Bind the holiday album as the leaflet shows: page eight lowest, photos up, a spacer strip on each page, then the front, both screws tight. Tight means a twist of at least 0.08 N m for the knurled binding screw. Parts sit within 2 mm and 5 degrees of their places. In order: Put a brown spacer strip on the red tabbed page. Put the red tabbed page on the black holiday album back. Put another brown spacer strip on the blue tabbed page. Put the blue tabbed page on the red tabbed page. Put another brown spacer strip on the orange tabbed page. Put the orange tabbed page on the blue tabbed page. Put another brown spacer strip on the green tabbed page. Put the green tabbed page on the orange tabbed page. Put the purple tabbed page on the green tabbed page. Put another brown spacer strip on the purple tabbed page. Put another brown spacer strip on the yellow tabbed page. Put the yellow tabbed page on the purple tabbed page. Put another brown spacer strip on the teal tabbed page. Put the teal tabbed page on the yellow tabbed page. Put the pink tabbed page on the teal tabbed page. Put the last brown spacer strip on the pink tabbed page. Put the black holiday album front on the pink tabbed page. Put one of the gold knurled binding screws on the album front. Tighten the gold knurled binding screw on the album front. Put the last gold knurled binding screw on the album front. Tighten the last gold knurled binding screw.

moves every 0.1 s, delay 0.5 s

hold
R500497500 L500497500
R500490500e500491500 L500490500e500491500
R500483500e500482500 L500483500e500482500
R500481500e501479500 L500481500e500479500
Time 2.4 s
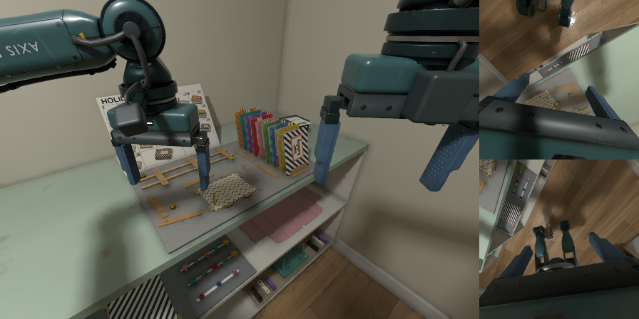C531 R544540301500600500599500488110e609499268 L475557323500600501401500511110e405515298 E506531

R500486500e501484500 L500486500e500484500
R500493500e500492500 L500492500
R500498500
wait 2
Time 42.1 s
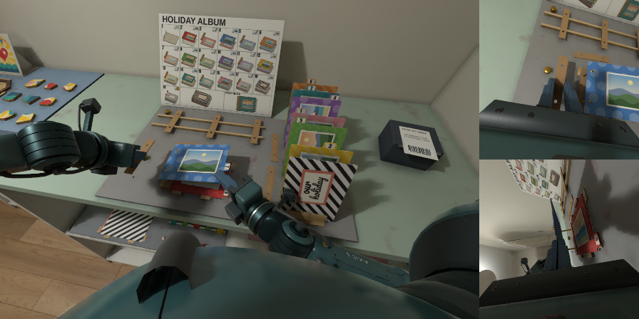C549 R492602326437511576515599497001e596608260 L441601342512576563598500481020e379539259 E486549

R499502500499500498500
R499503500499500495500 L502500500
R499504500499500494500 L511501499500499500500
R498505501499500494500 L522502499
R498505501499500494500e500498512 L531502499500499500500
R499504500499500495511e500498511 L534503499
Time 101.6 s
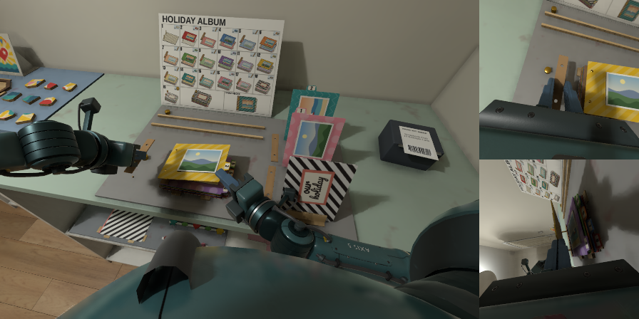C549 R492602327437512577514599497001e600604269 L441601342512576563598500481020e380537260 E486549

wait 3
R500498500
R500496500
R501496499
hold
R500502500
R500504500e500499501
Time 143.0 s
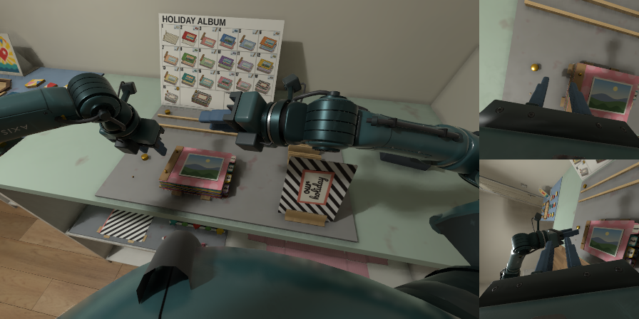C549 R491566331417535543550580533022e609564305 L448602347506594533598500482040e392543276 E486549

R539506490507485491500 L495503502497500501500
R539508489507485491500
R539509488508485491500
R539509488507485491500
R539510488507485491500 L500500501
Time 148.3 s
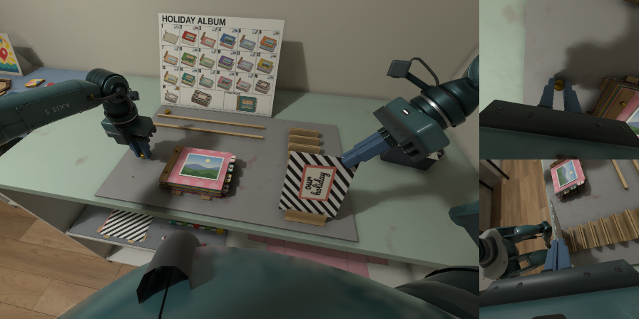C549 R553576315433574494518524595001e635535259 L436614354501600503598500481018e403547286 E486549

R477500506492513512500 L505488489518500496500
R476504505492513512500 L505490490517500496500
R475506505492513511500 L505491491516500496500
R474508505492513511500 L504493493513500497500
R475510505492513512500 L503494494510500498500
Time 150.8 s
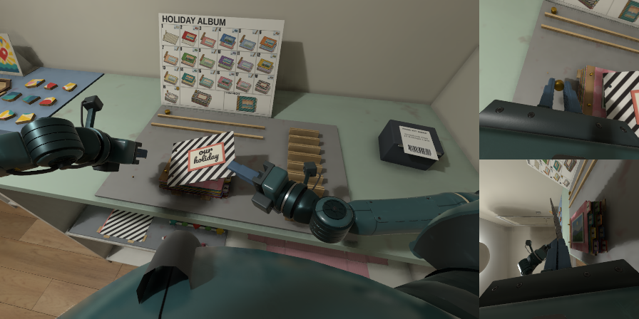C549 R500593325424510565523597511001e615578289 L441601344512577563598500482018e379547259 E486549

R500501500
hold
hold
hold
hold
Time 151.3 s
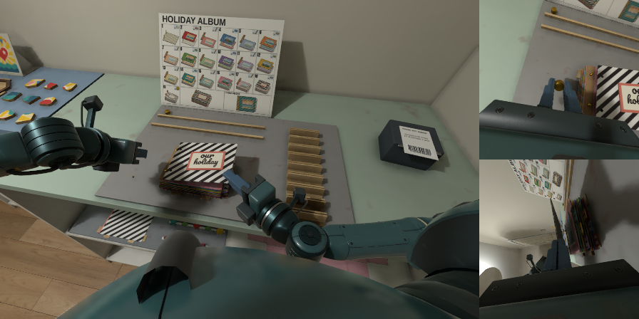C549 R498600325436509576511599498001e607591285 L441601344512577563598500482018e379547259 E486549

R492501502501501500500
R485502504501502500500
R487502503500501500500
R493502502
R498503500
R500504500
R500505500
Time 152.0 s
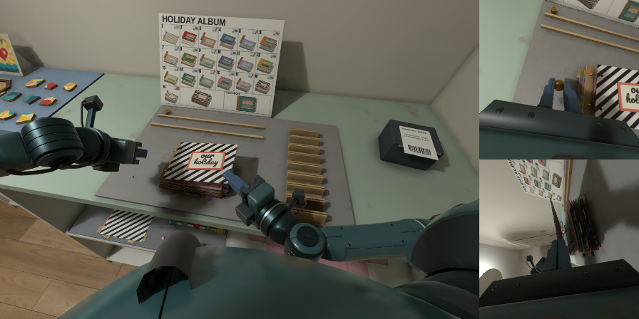C549 R496601326437509577511599498001e606592286 L441601344512577563598500482018e379547259 E486549

R500506500
hold
R500502500
hold
hold
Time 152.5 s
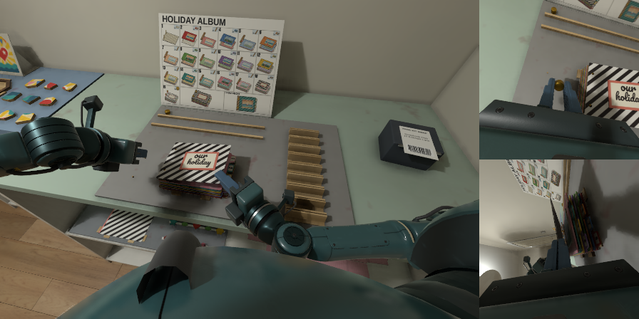C549 R493602327438509578511599497001e602595286 L441601344512577563598500482018e379547259 E486549

hold
R499495500499500497500 L503499501496498500500
R499491500499500494514 L508499503490496500500
R499493500499500495500 L513498505486494501500
R500498500500500498515 L515497506484493501500
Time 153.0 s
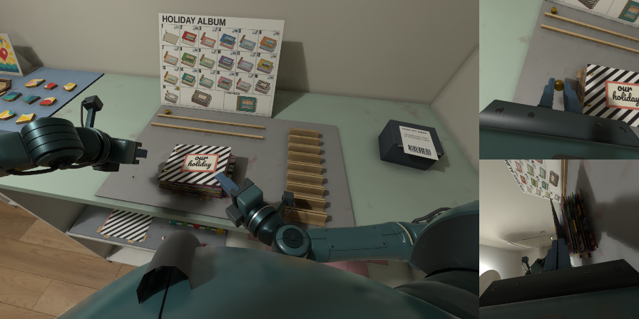C549 R493604327438509578511599497001e602596286 L441601344512577563598500482018e379547259 E486549

L517497506483493501500
L519497506483493501500
R504500499 L520498506483492501500e530491531
R508500498e504495498 L520498506483492501500e532492529
R512500498e512492499 L520499505483492501500e533495527
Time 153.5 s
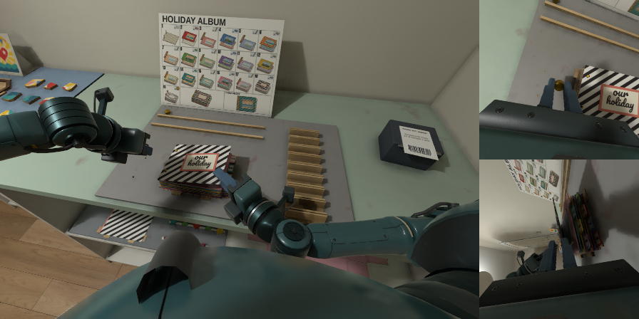C549 R492602327438514578517598496017e601595288 L445600345508586551599498489018e383545266 E486549

R513498498 L519501504484493500500
R509485498 L516500504487494500500
R505472499 L512501502489496500500
R501466501 L507501501494497500500
R498469501 L503501500497498500500
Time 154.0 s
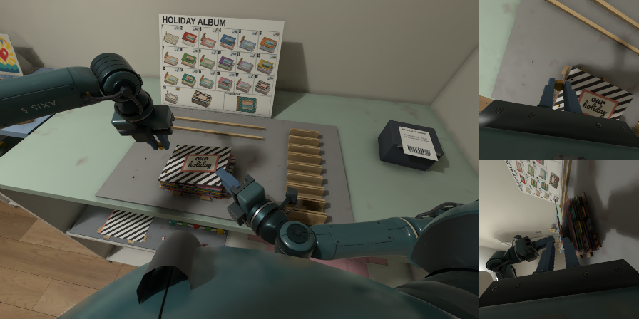C549 R495602326439514578518598496018e602594287 L455599348501598521600498504018e399540283 E486549

R497480501 L500501500
hold
hold
hold
hold
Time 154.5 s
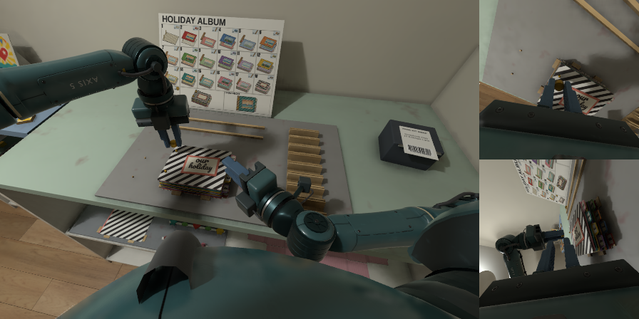C549 R498590326438514578517598496018e606589289 L462599349500600501599500513018e412541292 E486549

hold
L500505502
L499510504
L499511503
L500509502
L500506501
L500505500
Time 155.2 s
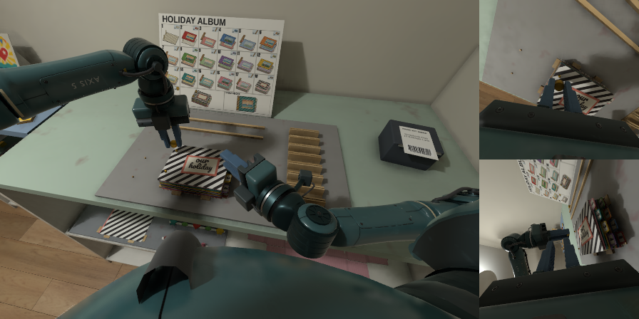C549 R497587326438514578517598496018e605588292 L462600350500600501599500513018e413541292 E486549

L500505500
L500504500
L500502500
hold
hold
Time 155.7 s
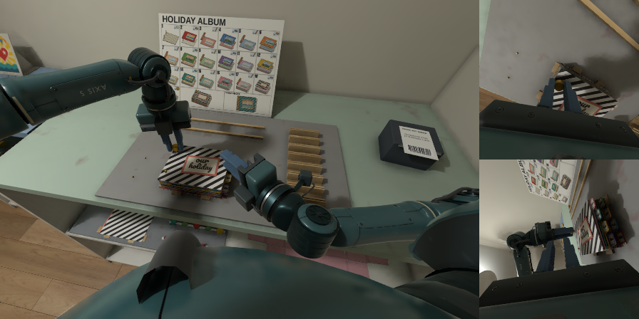C549 R497587326438514578517598496018e605588292 L462604351500600501599500513018e414543293 E486549

hold
L500501500500508500500
L500502500500518500500
L500502500500533500500
L500502500500545500500
R500500500 L500502500500551500500
L500502500500553500500
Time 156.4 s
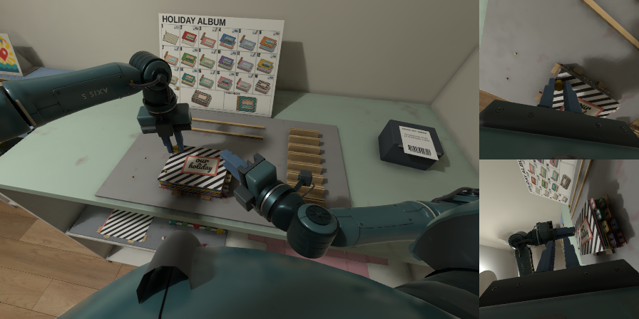C549 R497587326438514578517598496018e605588292 L462606351500600501599500513018e414544293 E486549

L500502500500553500500
L500502500500553500500
L500502500500552500500
L500502500500552500500
L500502500500553500500
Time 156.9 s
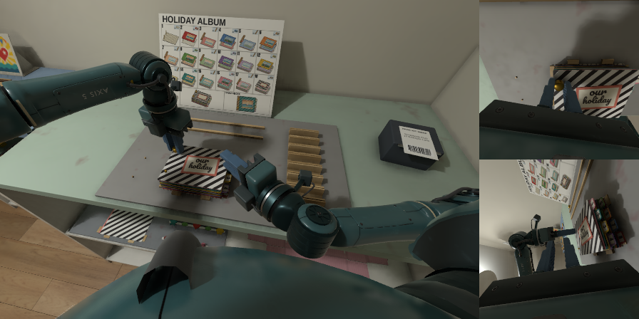C549 R497587326438514578517598496018e605588292 L462606351500600501587500450018e414544293 E486549

L500502500500553501500
L500502500500553501500
L500502500500553500500
L500502500500553500500
L500502500500553500500
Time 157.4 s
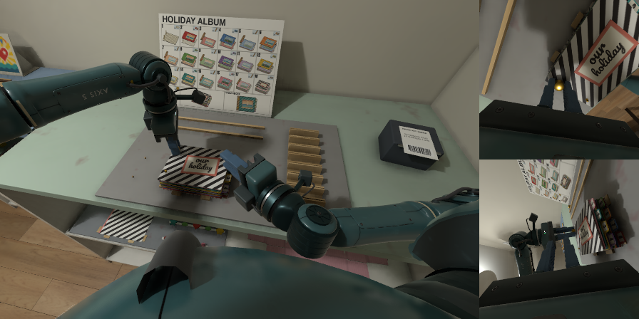C549 R497587326438514578517598496018e605588292 L462606351500600501508501400018e414544293 E486549

L500502500500553500500
L500502500500552500500
L500501500500552501500
L500501500500551501500
L500501500500539500500
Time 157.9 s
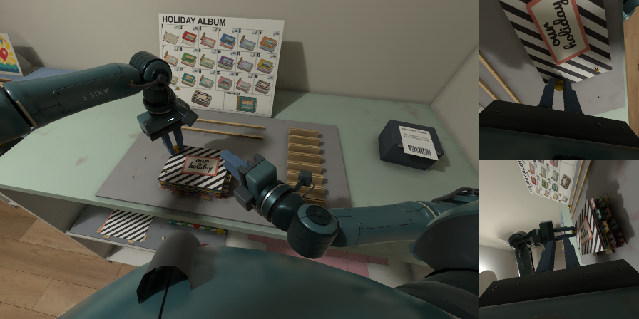C549 R497587326438514578517598496018e605588292 L462606351500600501421501438018e414544293 E486549

L500501500500523500500
L500501500500510500500
L500501500500504500500
hold
hold
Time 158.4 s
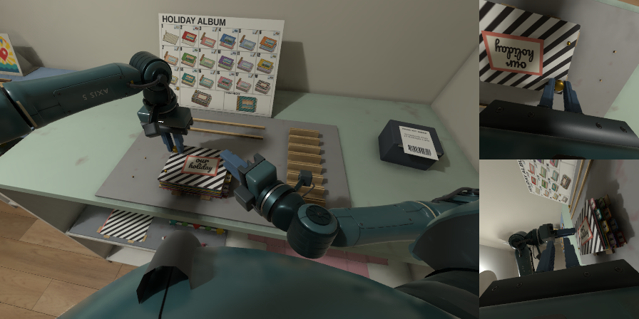C549 R497587326438514578517598496018e605588292 L462606351500600501404500530018e414544293 E486549

hold
L500500500500498500510
L500500500500493500509
L500499500500476500500
L500499500500458500500
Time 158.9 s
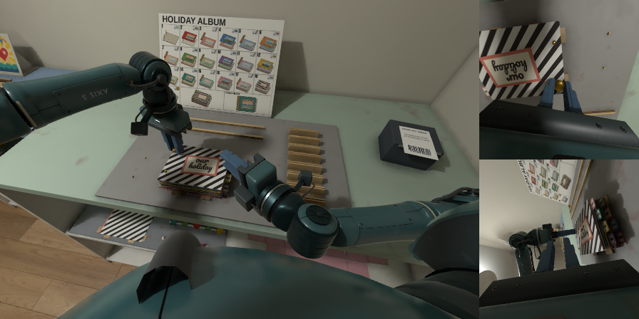C549 R497587326438514578517598496018e605588292 L462606351500600501413500550018e414545293 E486549

L500500501500449500500e501495501
Re500499501 L500500501500448500500
L500499500500448500500
L500499500500448500500
L500501499500448500500
L500500500500448500500
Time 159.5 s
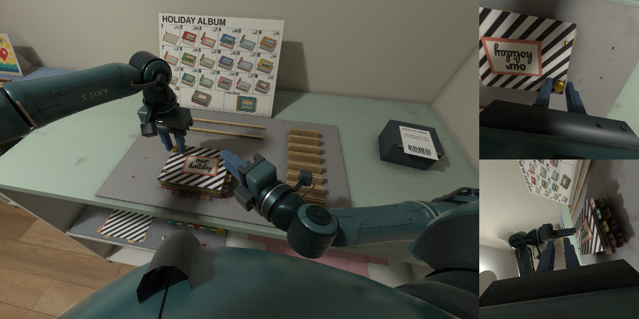C549 R497587326438514578517598496018e605588292 L462606351500600501402500518027e414545292 E486549

L500500500500447500500
L500500500501448499500
L500500500501448500500
L500500500500448500500
L500500500500448500500
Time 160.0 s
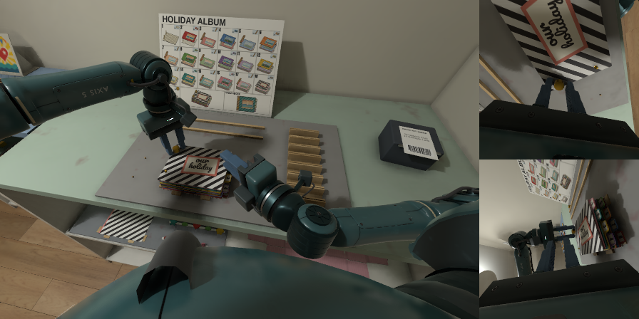C549 R497587326438514578517598496018e605588292 L462606351500600501430500428027e414543293 E486549

L500500500500448499500
L500500500500448500500
L500500500500448500500
L500500500500448500500
L500500500500448500500
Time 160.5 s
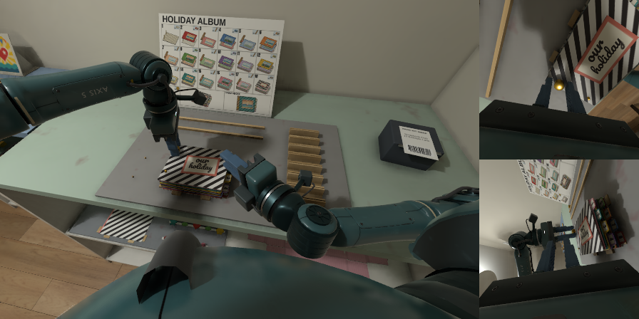C549 R497587326438514578517598496018e605588292 L462606351500600501521501402027e414543293 E486549

L500501500500448500500
L501500500500448500500
L500500500500448500500
L500500500501447500500
L500500500501448500500
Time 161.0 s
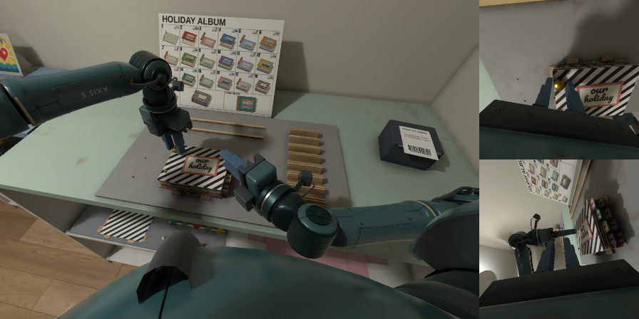C549 R497587326438514578517598496018e605588292 L462606351500600501593500463027e414543293 E486549

L500500500500448500500
L500500500500448500500
L500500500500448499500
L500500500500448499500
L500500500500450500500
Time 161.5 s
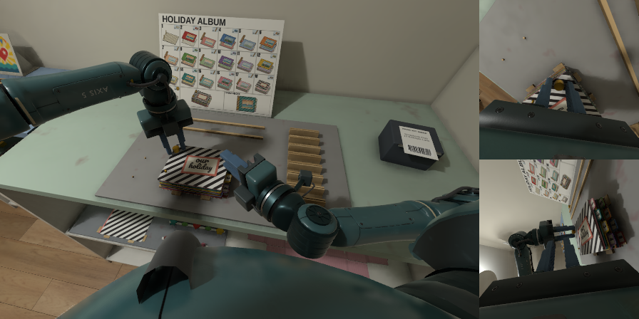C549 R497587326438514578517598496018e605588292 L462606351500600501583499556027e414543293 E486549

L500500500500463500500
L500500500500478500473
hold
L500501500500501500500
L500501500500510500500
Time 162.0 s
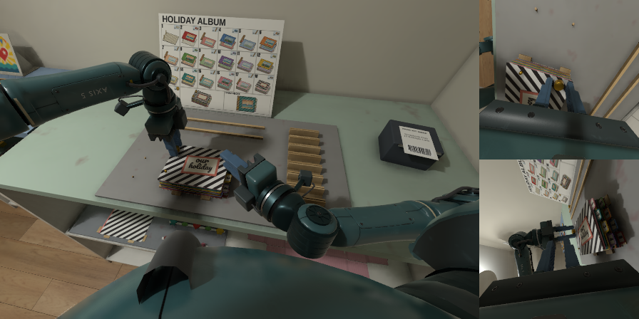C549 R497587326438514578517598496018e605588292 L462606351500600501500499600027e414543293 E486549

L500502500500518500500
L500502500499533500500
L500502500499548500500
L500502500500554500500
L500502500500555500500
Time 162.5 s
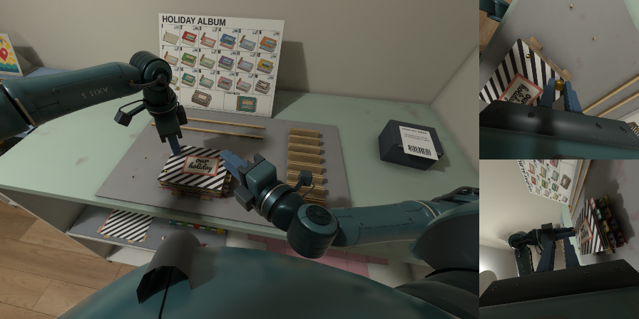C549 R497587326438514578517598496018e605588292 L462606351500600501464499593018e414543293 E486549

L500502500500555500500
L500502500500556500500
L500502500500556501500
L500502500500555501500
L500502500500555500500
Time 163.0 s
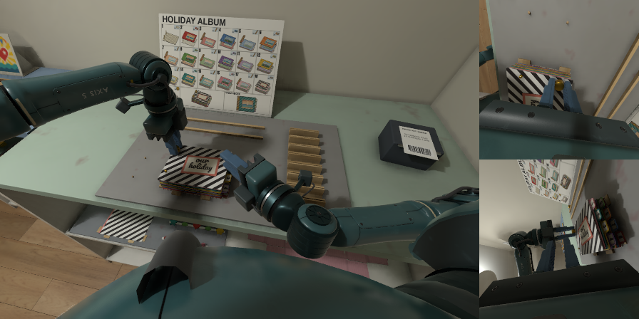C549 R497587326438514578517598496018e605588292 L462606351500600501530499595018e414544293 E486549

L500502500500555500500
L500502500500555500500
L500502500500556500500
L500502500500556501500
L500502500500555501500
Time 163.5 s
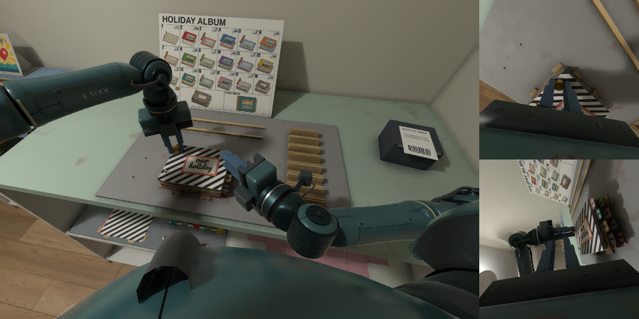C549 R497587326438514578517598496018e605588292 L462606351500600501597500524018e414544293 E486549

L500502500500555500500
L500502500500555500500
L500502500500556500500
L500502500500556500500
L500502500500555500500
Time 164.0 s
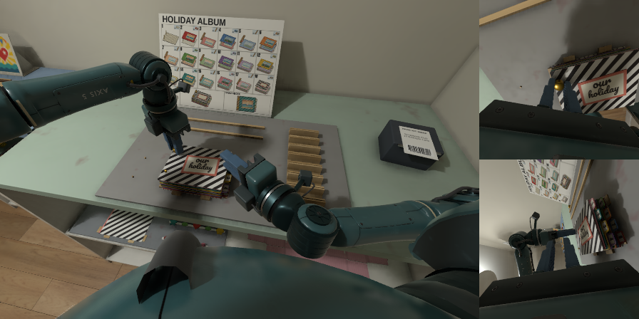C549 R497587326438514578517598496018e605588292 L462606351500600501571500430018e414544293 E486549

L500502500500555501500
L500502500500555501500
L500502500500555500500
L500502500500555500500
L500502500500555500500
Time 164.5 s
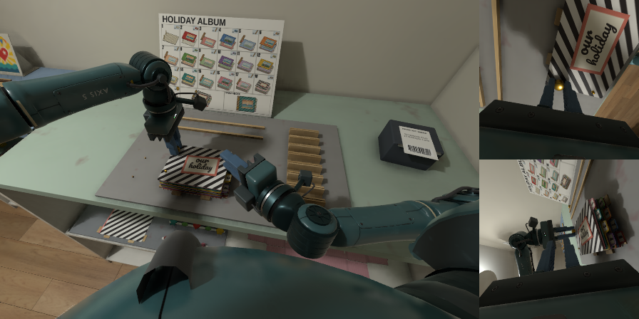C549 R497587326438514578517598496018e605588292 L462606351500600501477501403018e414544293 E486549

L500502500500556501500
L500502500500553501500
L500502500500539500500
L500502500500524500500
L500501500500511501500
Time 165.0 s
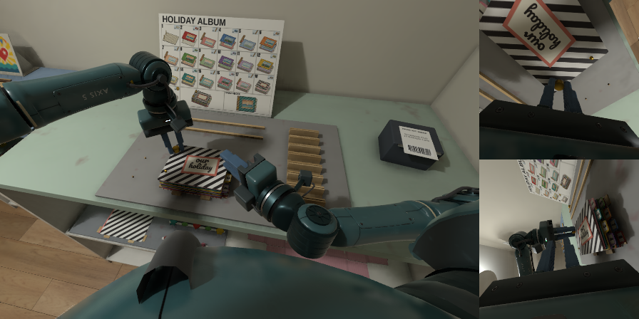C549 R497587326438514578517598496018e605588292 L462606351500600501405501469018e414545293 E486549

L500501500500504501500
L500502500500501500500
hold
hold
L500501500500498500510
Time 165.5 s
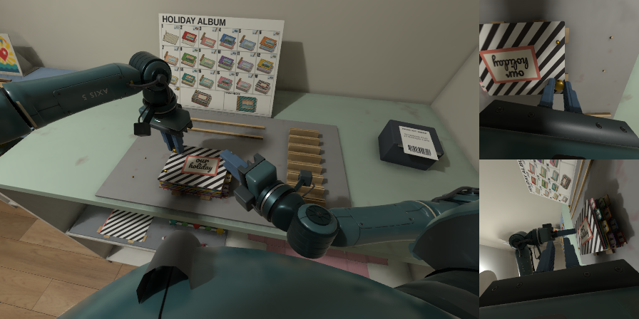C549 R497587326438514578517598496018e605588292 L462606351500600501411500546018e414545293 E486549

L500500500500494500509
L500499500500476500500
L500499500500458500500
L500499500500450500500e500496500
L500500500500449500500
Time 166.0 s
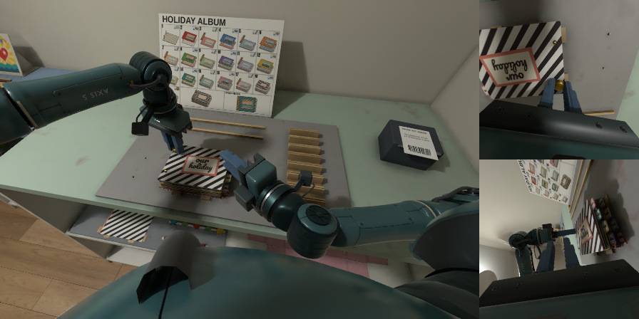C549 R497587326438514578517598496018e605588292 L462606351500600501412500548018e414545293 E486549

L500500500500448500500
L500501500500448500500
L500500500500448500500
L500500500500448499500
L500500500500448499500
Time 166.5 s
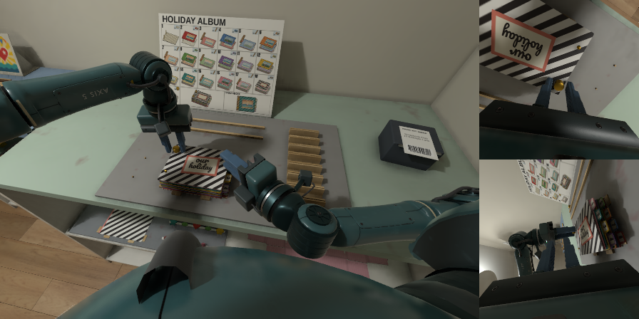C549 R497587326438514578517598496018e605588292 L462606351500600501401500487027e414544293 E486549

L500500500500448500500
L500500500500448500500
L500500500500448500500
L500500500500448500500
L500500500500448500500
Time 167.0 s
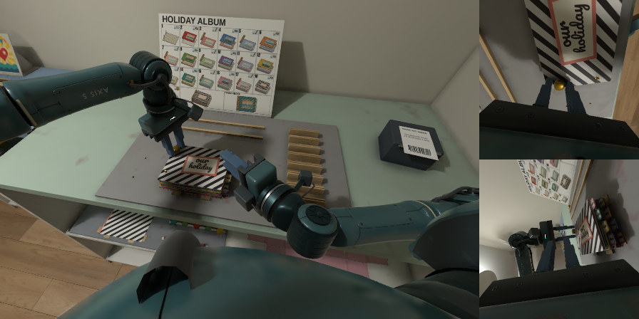C549 R497587326438514578517598496018e605588292 L462606351500600501455501411027e414544293 E486549

L500500500500449500500
L500500500500448500500
L500500500500448500500e500497500
L500500500500449500500
L500499500501448500500
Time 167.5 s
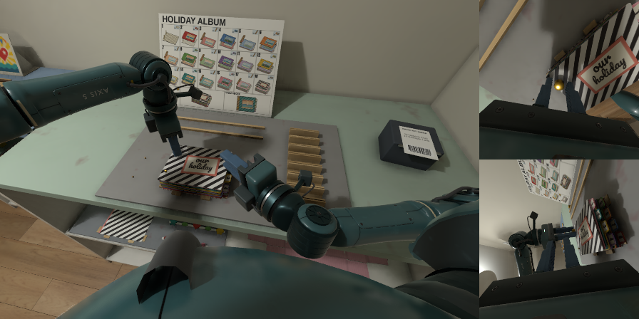C549 R497587326438514578517598496018e605588292 L462606351500600500549500413027e414544293 E486549

L500500500500448500500
L500500500500448500500
L500501500500448500500
L500500500500448500500
L500500500500448500500
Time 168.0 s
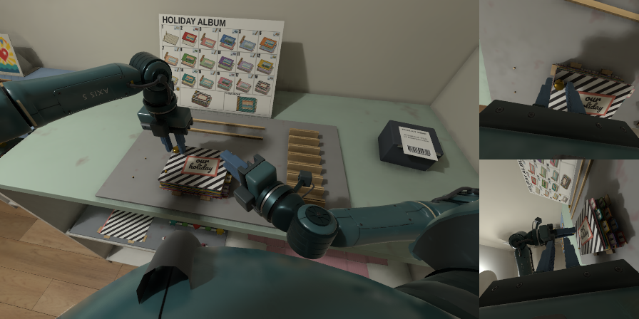C549 R497587326438514578517598496018e605588292 L462606351500600501600500491027e414544293 E486549

L500500500500448500500
L500500500500448500500
L500500500500448500500
L500500500500450500500e500497500
L500500500500463500500
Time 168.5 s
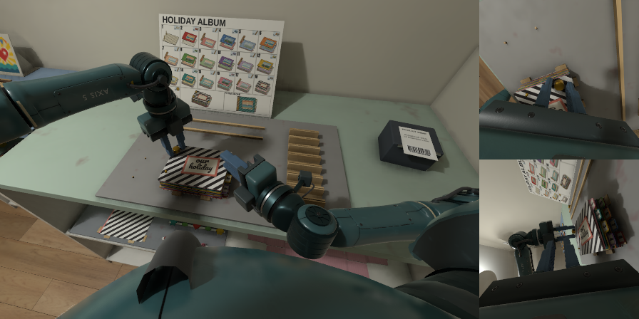C549 R497587326438514578517598496018e605588292 L462606351500600501563499578027e414544293 E486549

L500500500500479500473
L500500500
L500500500500501500500
L500501500500509500500
L500502500500518500500
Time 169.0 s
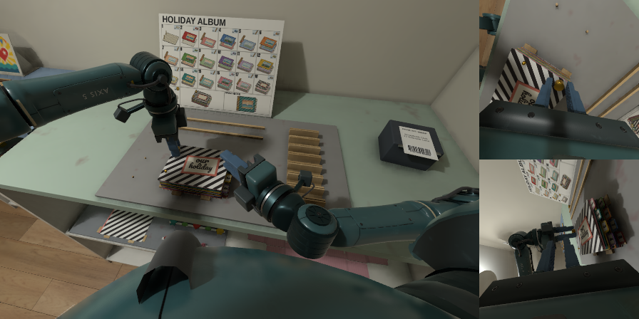C549 R497587326438514578517598496018e605588292 L462606351500600501475499597027e414544293 E486549

L500502500500533500500
L500502500500548500500
L500502500500554500500
L500502500500555500500
L500502500499556500500
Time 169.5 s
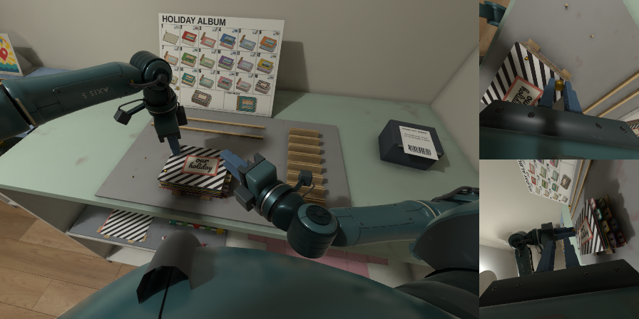C549 R497587326438514578517598496018e605588292 L462606351500600501472499596018e414543293 E486549

L500502500499556500500
L500502500500555500500
L500502500500555500500
L500502499500555501500
L500502499500555501500
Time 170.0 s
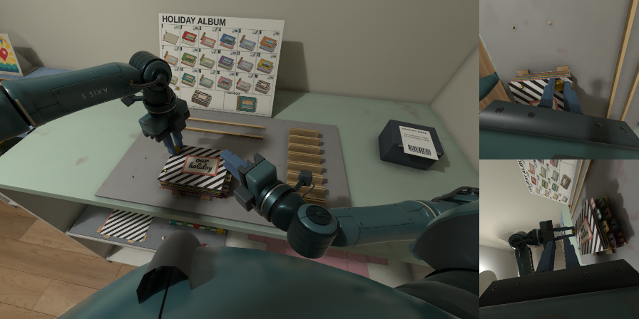C549 R497587326438514578517598496018e605588292 L462606351500600501558499581018e414544293 E486549

L500502499500555500500
L500502500500555500500
L500502500500555501500
L500502500500556501500
L499502500500555500500
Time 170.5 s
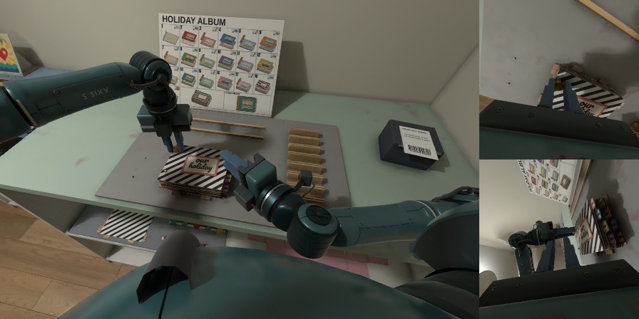C549 R497587326438514578517598496018e605588292 L462606351500600501600500493018e414544293 E486549

L499502500500555500500
L499501500500556501500
L499501500500556501500
L499501500500555500500
L499501500500554500500
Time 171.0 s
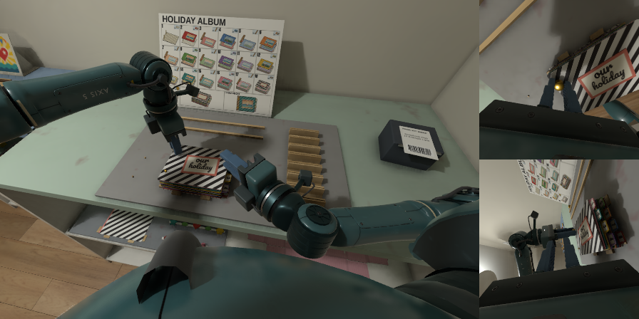C549 R497587326438514578517598496018e605588292 L462606351500600501546501411018e414544293 E486549

L499501500500555501500
L500501500500555501500
L500501500500555500500
L500501500500555500500
L500501500500554501500
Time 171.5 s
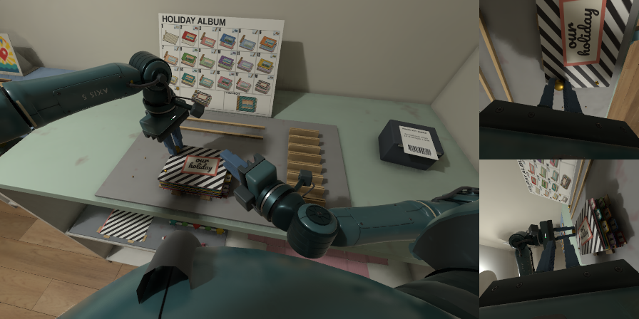C549 R497587326438514578517598496018e605588292 L462606351501600501448501415018e414544293 E486549

L500501500500552501500
L500501500500539500500
L500501500500523500500
L500501500500510500500
hold
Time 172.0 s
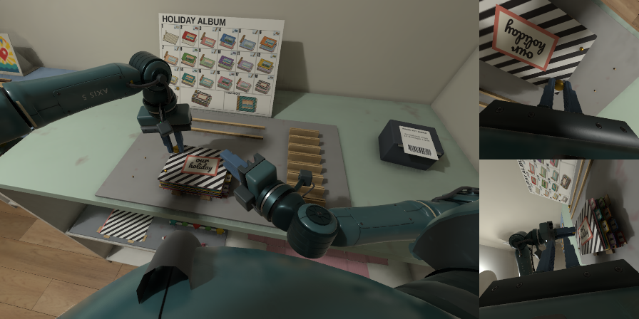C549 R497587326438514578517598496018e605588292 L462606351500600501400500501018e414545293 E486549

hold
L500500500500498500510
L500499500500493500509
L500499500500476500500e501496501
L500499500500458500500
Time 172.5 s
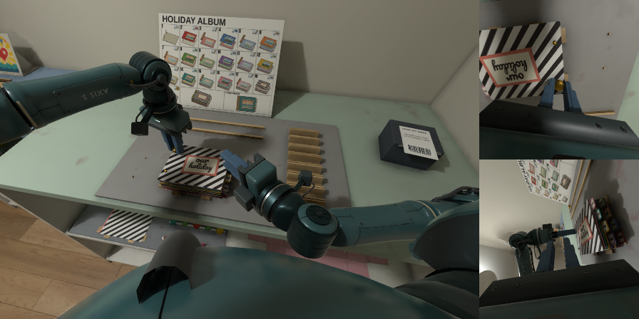C549 R497587326438514578517598496018e605588292 L462606351500600501413500549018e414545293 E486549

L500500500500450500500
L500501500500448500500
L500500501500448500500
L500499500500448500500
L500500500500448500500
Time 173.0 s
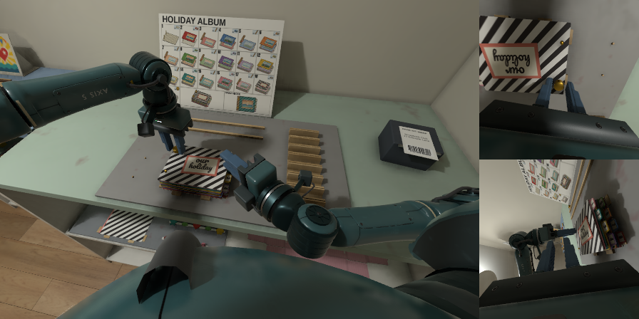C549 R497587326438514578517598496018e605588292 L462606351500600501403500526027e414544293 E486549

L500500500500448500500
L500500500500448500500
L500500500501447500500
L500500500501448500500
L500500500500448500500
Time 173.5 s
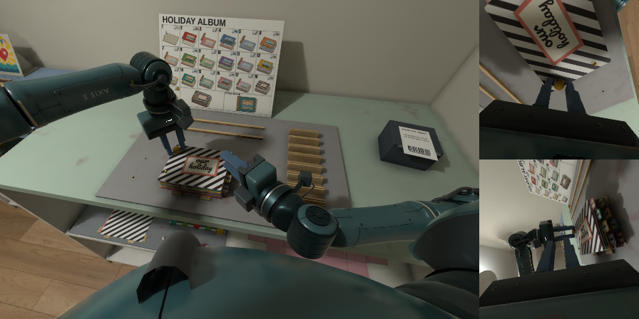C549 R497587326438514578517598496018e605588292 L462606351500600501424500435027e414544293 E486549

L500500500500448499500e499496500
L501500500500448499500
L500500500500448500500
L500499500500448500500
L500500500500448500500
